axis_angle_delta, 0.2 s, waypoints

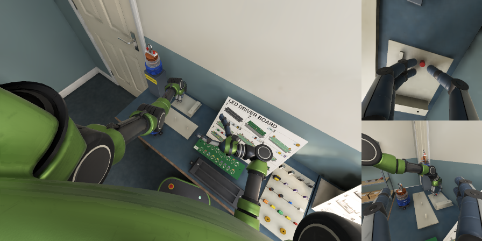R 418 -12 297, 53 85 0, 85 -53 0, 126, tips 0 -75 146, 12 74 147, -12 74 147. L 707 237 25, -1 0 -100, 99 -12 -1, 20, tips 0 19 145, 12 -18 147, -12 -18 147. Camera 95 21 925, 43 15 -89, 33 -94 0

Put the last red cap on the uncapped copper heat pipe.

right position: -0.1 0.0 0.0; rotation: 0.71 -0.61 -0.34 0.3; thumb: 0.0 0.0 0.0; index: 0.0 0.0 0.0; middle: 0.0 0.0 0.0
left position: 0.0 0.0 -0.6; rotation: 0.03 0.99 0.13 0.3; gripper: 2.1; thumb: 0.0 0.0 0.1; index: 0.0 0.0 0.0; middle: 0.0 0.0 0.0
